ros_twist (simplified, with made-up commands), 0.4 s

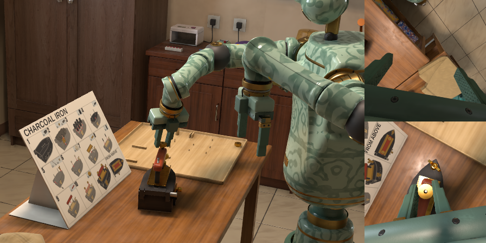R 533 -19 949, 15 -30 -94, -91 -42 -1, 24. L 315 363 1117, -1 -1 -100, -30 96 -1, 110. Base. Camera 500 1714 1635, -1 -94 -33, -100 -1 6

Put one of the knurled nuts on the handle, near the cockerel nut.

right_twist: {linear: {x: 0.000, y: 0.002, z: -0.006}, angular: {x: 0.00, y: 0.02, z: 0.00}}
right_gripper: {position: 0.012}
left_twist: {linear: {x: 0.000, y: 0.000, z: 0.000}, angular: {x: 0.00, y: 0.00, z: 0.00}}
left_gripper: {position: 0.110}
cmd_vel: {linear: {x: 0.000, y: 0.000}, angular: {z: 0.000}}
